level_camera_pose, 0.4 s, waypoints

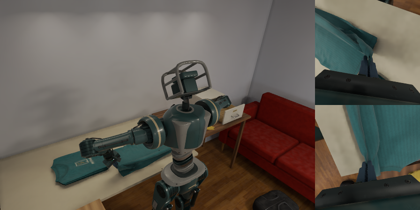R 273 1089 1480, -11 99 -1, -56 -5 83, 4. L -236 1100 1151, 29 92 27, -62 40 -67, 2. Base. Camera 1944, 2 46 89, 100 -5 0
R568772620489599499444495583004 L441775538529592527438540433002 B500500500

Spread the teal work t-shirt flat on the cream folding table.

R574781612492600496444499583000 L443781535534590527439543433000
